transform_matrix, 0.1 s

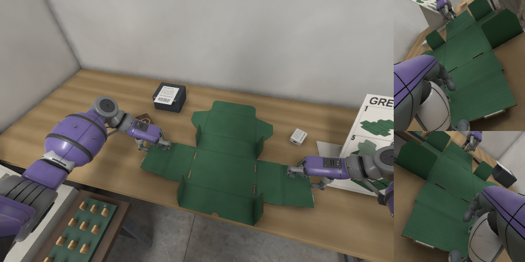R 469 -241 28, 3 15 -99, 17 97 15, 33, tips 16 13 108, 16 78 108, 6 44 75, -10 40 67. L 469 249 28, 3 -15 -99, -17 97 -15, 33, tips 15 -13 108, 16 -78 108, 6 -44 75, -10 -40 66. Base. Camera 144 19 573, 63 16 -76, 24 -97 0
right matrix: -0.985 0.172 0.029 0.469 0.174 0.973 0.149 -0.241 -0.003 0.152 -0.988 0.028; gripper: 0.033; thumb: 0.016 0.013 0.108; index: 0.016 0.078 0.108; middle: 0.006 0.044 0.075; ring: -0.010 0.040 0.067
left matrix: -0.985 -0.171 0.030 0.469 -0.174 0.974 -0.147 0.249 -0.004 -0.150 -0.989 0.028; gripper: 0.033; thumb: 0.015 -0.013 0.108; index: 0.016 -0.078 0.108; middle: 0.006 -0.044 0.075; ring: -0.010 -0.040 0.066
base: 0.000 0.000 0.000

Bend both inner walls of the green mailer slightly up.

right matrix: -0.985 0.169 0.038 0.470 0.173 0.960 0.221 -0.221 0.001 0.225 -0.974 0.056; gripper: 0.030; thumb: 0.016 0.016 0.107
left matrix: -0.985 -0.169 0.039 0.469 -0.173 0.959 -0.224 0.230 0.000 -0.228 -0.974 0.055; gripper: 0.030; thumb: 0.015 -0.015 0.107
